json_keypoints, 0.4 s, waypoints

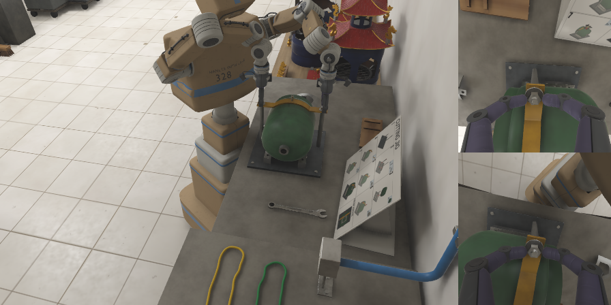R 280 -7 207, 0 0 -100, -71 70 0, 22, tips 0 -19 130, 0 19 131. L 484 140 207, 0 0 -100, 67 -74 0, 21, tips 0 19 129, 0 -19 131. Base. Camera 1236 -892 1066, -61 45 -65, 63 78 -6
{"right": {"points": [280.3, -6.8, 326.9, 295.1, -21.9, 207.0, 265.5, 7.4, 206.9], "thumb": [0.0, -19.4, 129.9], "index": [0.0, 18.8, 130.8]}, "left": {"points": [484.2, 139.8, 327.1, 498.0, 124.5, 207.1, 470.1, 155.1, 207.1], "thumb": [0.0, 19.2, 129.4], "index": [0.0, -18.7, 130.6]}, "base": [0.0, 0.0, 0.000]}

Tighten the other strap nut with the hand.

{"right": {"points": [280.3, -7.4, 327.1, 301.2, -5.2, 207.1, 259.9, -10.7, 207.1], "thumb": [0.0, -19.3, 129.9], "index": [0.0, 18.9, 130.3]}, "left": {"points": [483.5, 139.9, 327.1, 504.4, 141.4, 207.1, 462.2, 137.7, 207.2], "thumb": [0.0, 19.7, 129.8], "index": [0.0, -17.9, 130.4]}, "base": [0.0, 0.1, 0.000]}
